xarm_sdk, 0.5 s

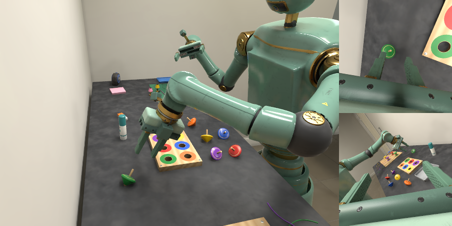R 368 -314 1045, 42 91 -7, 84 -41 -35, 110. L 650 182 893, 44 -9 -89, -90 -3 -44, 40. Camera 737 749 1290, -23 -87 -44, -97 25 2
right.set_servo_cartesian([367.9, -313.9, 1044.7, -101.2, -69.2, -14.3])
right.set_gripper_position(850)
left.set_servo_cartesian([650.1, 181.8, 893.1, -153.7, -5.3, -90.5])
left.set_gripper_position(309)

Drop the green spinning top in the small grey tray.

left.set_servo_cartesian([664.4, 187.6, 881.6, -151.5, 6.2, -105.4])
